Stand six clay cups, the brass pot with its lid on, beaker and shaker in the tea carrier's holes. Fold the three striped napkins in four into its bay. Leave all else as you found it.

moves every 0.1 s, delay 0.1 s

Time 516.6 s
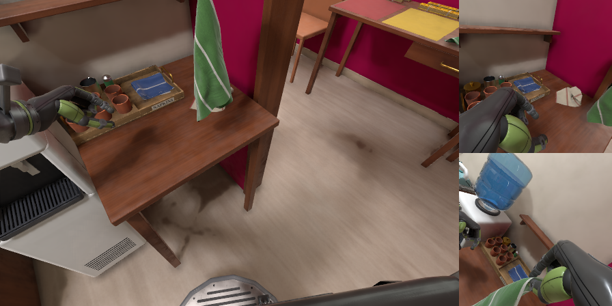C552 R488529367472595515414469540000t514541623i517552625m507545563r489543556l478542551e581509307 L432583344563572528531509405016t515475624i515431625m506456574r490460566l479461560e367544243 E492552

hold
R503499499 L502499499
R504499499 L503499499
hold
hold
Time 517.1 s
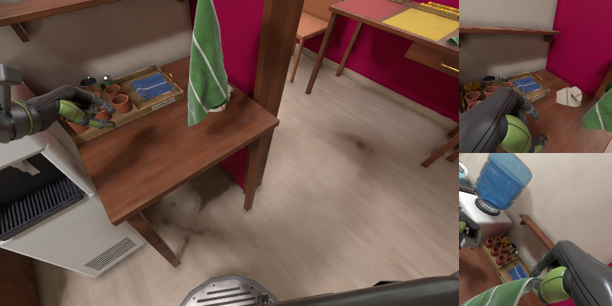C552 R489529367472595515414469540000t514541623i517552625m507545563r489543556l478542551e582510307 L433583344563572528531509405016t515475624i515431625m506456574r490460566l479461560e367544244 E492552

hold
hold
hold
hold
hold
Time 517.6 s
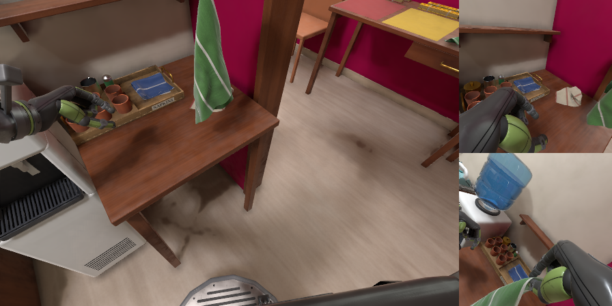C552 R489529367472595515414469540000t514541623i517552625m507545563r489543556l478542551e582510307 L433584344563572528531509405016t515475624i515431625m506456574r490460566l479461560e367544244 E492552

hold
hold
hold
hold
hold
